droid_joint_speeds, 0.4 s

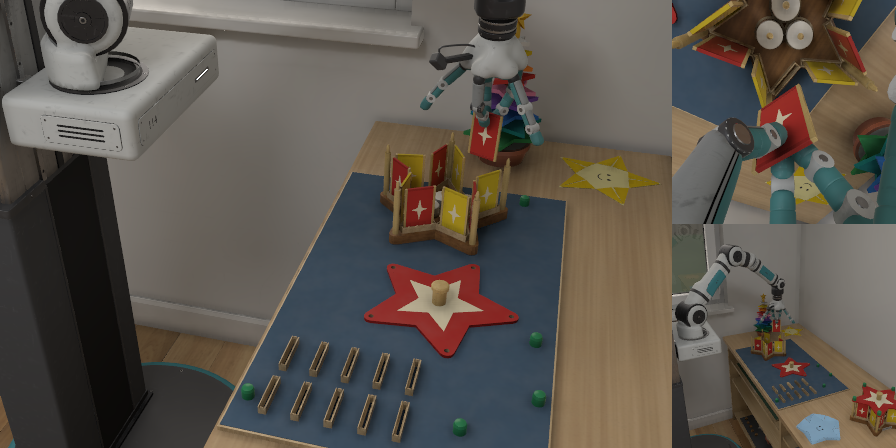R joints -23 41 85 6 51 -49, 626 256 971, 1 8 -100, 37 92 8, 3, tips 0 -10 147, 102 -33 138, 6 7 147, -6 7 147, -106 -34 136. Torso joints 725. Base. Camera 691 -1012 1561, -21 81 -54, 97 25 0

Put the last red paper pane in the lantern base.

[-0.05, 0.07, -0.08, 0.04, -0.01, -0.53, 1.00, 0.000, 0.000, 0.000, 0.000, 0.000, 0.000, 0.000, 0.000, 0.000, 0.000, 0.000, 0.000, 0.000, 0.000, 0.000, 0.000, 0.000, 0.000, 0.000]
